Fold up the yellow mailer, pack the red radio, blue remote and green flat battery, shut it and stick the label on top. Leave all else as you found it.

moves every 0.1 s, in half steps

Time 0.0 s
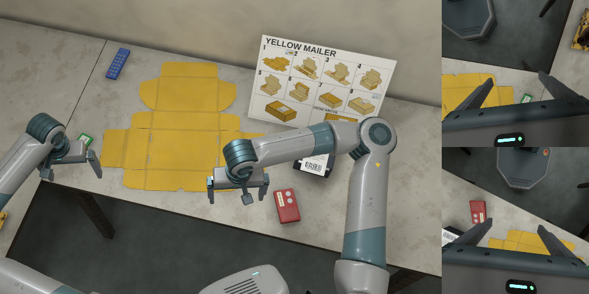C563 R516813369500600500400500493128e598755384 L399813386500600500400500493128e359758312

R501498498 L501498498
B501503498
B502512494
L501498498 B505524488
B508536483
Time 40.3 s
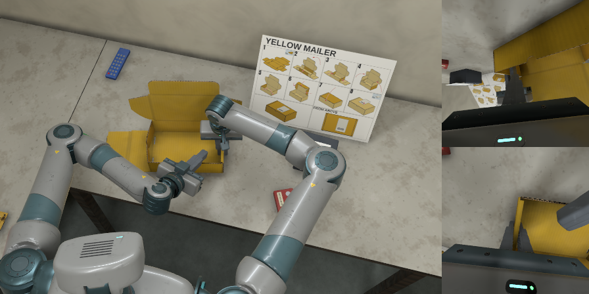C563 R507850425504600501400503502011e571773372 L486824411542553574413502549000e383799406

L340496517445476516500e372452497
L339496521436470520500e372442494
L340496519432470521500e371416488
L340498519429470522500e371412480
L341500521431470520500
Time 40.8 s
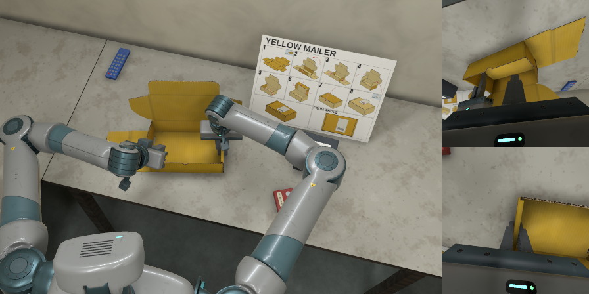C563 R507850425504600501400504502011e571773372 L455824415522583551405507530000e362786404

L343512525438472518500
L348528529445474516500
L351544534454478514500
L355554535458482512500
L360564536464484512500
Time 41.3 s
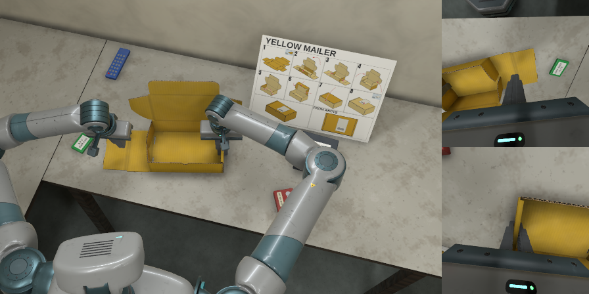C563 R507850425504600501400504502011e571773372 L423830422506598517401504510000e338783394

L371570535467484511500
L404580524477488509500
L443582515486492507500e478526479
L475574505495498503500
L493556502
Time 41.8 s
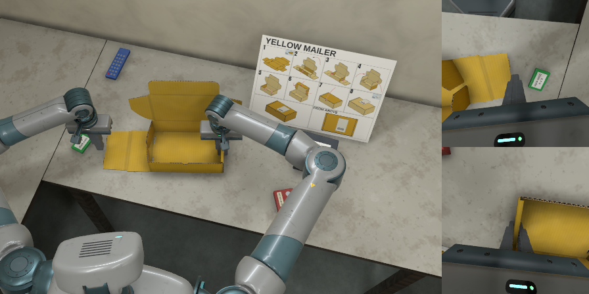C563 R507850425504600501400504502011e571773372 L404846427500600500400500502000e330788387

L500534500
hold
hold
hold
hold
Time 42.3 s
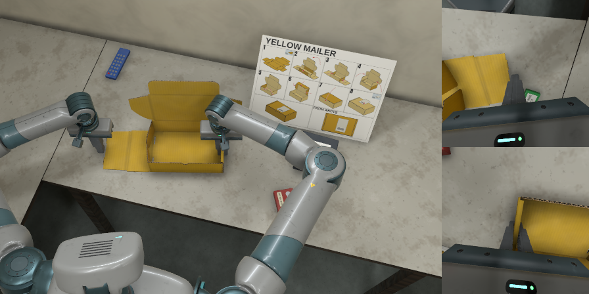C563 R507850425504600501400504502011e571773372 L404850427500600500400500502000e330790387

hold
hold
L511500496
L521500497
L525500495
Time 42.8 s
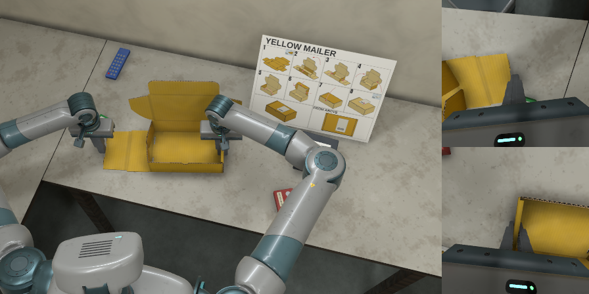C563 R507850425504600501400504502011e571773372 L405850427499600500400499502000e330790388

L518498497
R503514497498500493500 L515490497
L515480497
L517464496
L521452497
